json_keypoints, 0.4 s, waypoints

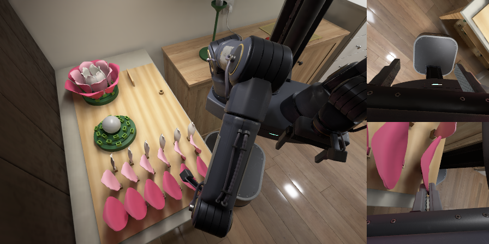R 440 -102 87, -61 -6 -79, -77 29 57, 4. L 302 102 203, 0 0 -100, 0 -100 0, 100. Base. Camera 666 -121 684, -55 -22 -80, -39 92 2
{"right": {"points": [512.8, -94.5, 182.1, 449.1, -105.4, 80.3, 430.3, -98.5, 94.2]}, "left": {"points": [302.0, 101.7, 323.0, 301.6, 41.8, 202.9, 301.5, 161.8, 203.0]}, "base": [0.0, 0.0, 0.000]}

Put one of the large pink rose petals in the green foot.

{"right": {"points": [513.1, -94.4, 191.3, 449.7, -105.6, 89.2, 430.1, -98.3, 103.8]}, "left": {"points": [301.9, 101.7, 323.0, 301.6, 41.8, 202.9, 301.4, 161.8, 203.1]}, "base": [-0.1, 0.0, 0.000]}
